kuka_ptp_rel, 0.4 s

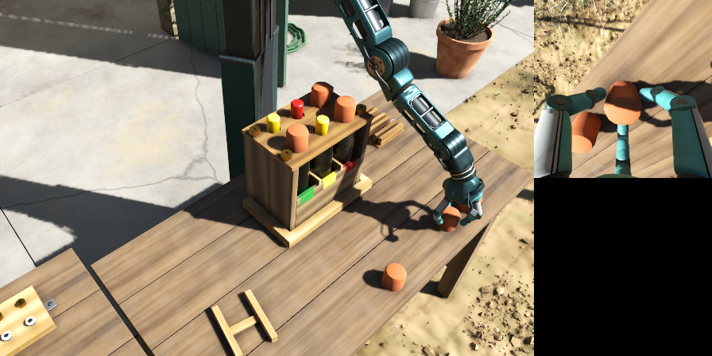R joints 28 39 26 18 -27 153, 560 -235 41, 0 0 -100, -97 26 0, 56, tips 0 -37 152, 31 18 152, -31 18 152. Torso joints 743. Base. Camera 342 -1176 1037, -23 66 -72, 94 33 0

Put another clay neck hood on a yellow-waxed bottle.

PTP_REL {A1 -0.01, A2 0.15, A3 -0.33, A4 0.08, A5 0.17, A6 -0.09}
GRIP(39.8)
SET_thumb({thumb_x 0.0, thumb_y 8.6, thumb_z -0.8})
SET_index({index_x -8.7, index_y -5.7, index_z -1.4})
SET_middle({middle_x 7.8, middle_y -4.5, middle_z -1.5})
